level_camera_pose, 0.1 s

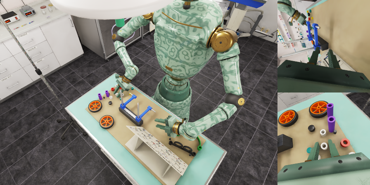R -184 936 728, -57 70 -43, -60 0 80, 31. L 94 874 457, -74 47 48, 19 84 -51, 30. Base. Camera 958, -2 78 62, 100 2 0
R454734432443570457440500580031 L523718364426547548519584449030 B500500500

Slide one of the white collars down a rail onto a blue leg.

hold
